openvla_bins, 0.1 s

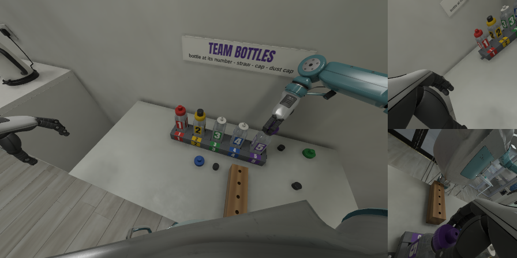R 309 -5 514, 0 63 78, -75 51 -42, 43, tips 15 12 124, 22 71 126, 3 70 125. L -428 49 381, 0 62 79, -26 76 -60, 85, tips 15 3 124, 21 -97 125, 4 -97 125. Base. Camera 622, 0 -62 -78

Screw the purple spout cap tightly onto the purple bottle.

128 131 132 128 128 128 76 128 128 128 128 128 128 128 128 128 128 128 128 128 128 128 224 128 128 128 128 128 128 128 128 128 128 128 128
